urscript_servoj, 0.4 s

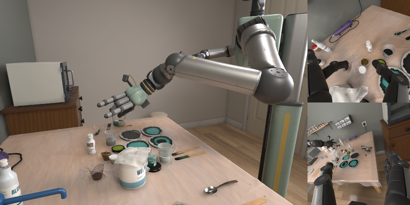R joints 68 73 -80 134 -13 -2 -173, 500 -70 315, 46 83 -31, 77 -55 -33, 126, tips 0 -75 145, 23 74 147, 0 74 147, -23 74 147. L joints -24 58 31 115 -48 -46 157, 526 581 189, 70 34 -63, 13 -93 -35, 56, tips 0 43 142, 23 -102 130, 0 -31 131, -23 -102 130. Torso joints 718. Camera 113 1132 398, 40 -88 -24, -91 -41 -1
servoj([1.1783, 1.2759, -1.4044, 2.3301, -0.2327, -0.0395, -3.0112]) # right
rq_move(0) # right
set_thumb([0.000, -0.075, 0.145]) # right
set_index([0.023, 0.074, 0.147]) # right
set_middle([0.000, 0.074, 0.147]) # right
set_ring([-0.023, 0.074, 0.147]) # right
servoj([-0.4180, 1.0110, 0.5421, 2.0148, -0.8373, -0.7978, 2.7345]) # left
rq_move(142) # left
set_thumb([0.000, 0.043, 0.142]) # left
set_index([0.023, -0.102, 0.130]) # left
set_middle([0.000, -0.031, 0.131]) # left
set_ring([-0.023, -0.102, 0.130]) # left
set_torso([0.718])

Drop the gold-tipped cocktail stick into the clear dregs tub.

servoj([-0.1138, 1.2027, 0.1851, 1.8160, -1.0157, -0.6495, 2.7553]) # left
rq_move(181) # left
set_thumb([0.000, 0.030, 0.134]) # left
set_index([0.023, -0.101, 0.130]) # left
set_middle([0.000, -0.021, 0.128]) # left
set_ring([-0.023, -0.101, 0.130]) # left
